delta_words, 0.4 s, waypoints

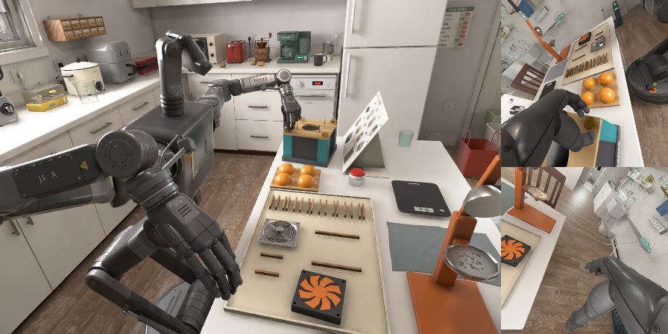R -95 384 371, 0 100 0, 85 0 -53, 96, tips 15 -12 123, 21 106 124, 4 106 125, -13 107 122, -28 104 102. L 146 524 1358, 0 100 0, -23 0 97, 35, tips 15 -21 124, 24 -71 125, 7 -72 125, -10 -40 66, -22 -39 59. Base. Camera 1452, -3 47 88, 100 6 0

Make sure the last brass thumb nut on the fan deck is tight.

R right 0 ccw 1 L right 10 up 41 away 23 ccw 12 open 1t500500500i501500500m500500500r500500499l500500501 B500500500
